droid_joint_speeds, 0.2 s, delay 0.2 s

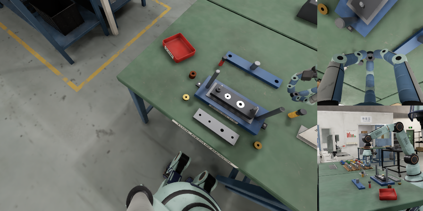R joints -1 9 93 -1 66 -11, 461 9 138, 0 -1 -100, 98 22 0, 16, tips 0 -16 146, 15 8 146, -14 8 146. Torso joints 160. Base. Camera 25 245 534, 28 23 -93, 62 -78 0

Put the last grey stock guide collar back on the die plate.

[-0.32, -0.31, 0.51, -0.07, -0.19, 0.35, 0.99, 0.000, 0.000, 0.000, 0.000, 0.000, 0.000, 0.000, 0.000, 0.000, 0.000, 0.000, 0.000, 0.00]
